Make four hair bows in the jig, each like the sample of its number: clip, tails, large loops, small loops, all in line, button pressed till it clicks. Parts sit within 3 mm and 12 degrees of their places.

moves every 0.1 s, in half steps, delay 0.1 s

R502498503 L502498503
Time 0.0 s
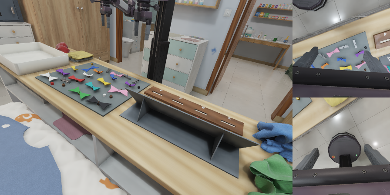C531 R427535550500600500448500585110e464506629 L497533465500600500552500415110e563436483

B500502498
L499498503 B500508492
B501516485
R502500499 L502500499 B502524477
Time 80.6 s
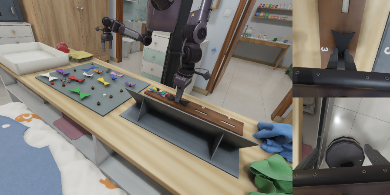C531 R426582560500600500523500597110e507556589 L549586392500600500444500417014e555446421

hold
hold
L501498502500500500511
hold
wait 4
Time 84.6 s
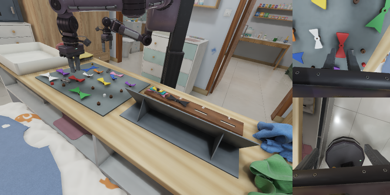C531 R426582560500600500523500597110e507556589 L417577423501600500467500406025e488494413

hold
hold
L503508501
L503520501e495500503
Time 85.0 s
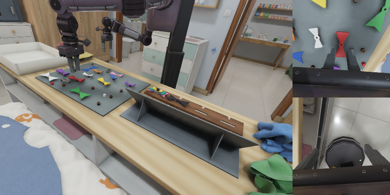C531 R426582560500600500523500597110e507556589 L417577423500600500467500406025e487494413

L504534502e493500504
L501540502e488506508
L501538502500502500500
L503528501
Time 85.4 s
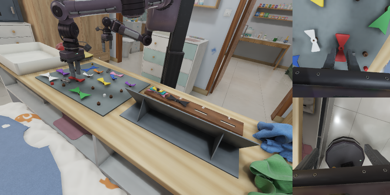C531 R426582560500600500523500597110e507556589 L417584423501600500467500406025e486495414

L504518502
L502510503
L501504502
hold
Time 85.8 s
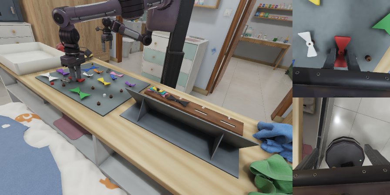C531 R426582560500600500523500597110e507556589 L417588423500600500466500406025e486496414

hold
L504498502500500500491
hold
hold
L501496502498500501492
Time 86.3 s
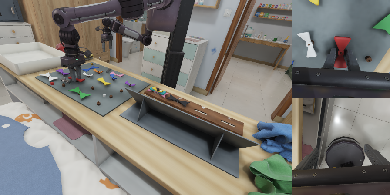C531 R426582560500600500523500597110e507556589 L417589423501600500466500406020e486497414

L501496502498500501493
L501498502
hold
L501498502501500502494
hold
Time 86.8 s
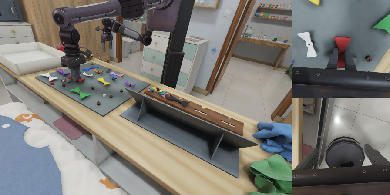C531 R426582560500600500523500597110e507556589 L417589423500600499466500406014e486497414

L503498501500500500500
hold
L503496501
L503484501
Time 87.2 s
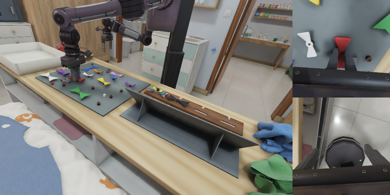C531 R426582560500600500523500597110e507556589 L417589423500600500466500406014e486497414

L503468501
L512444500
L529430498500502500500e526468481
L563450491500504500500e554462470
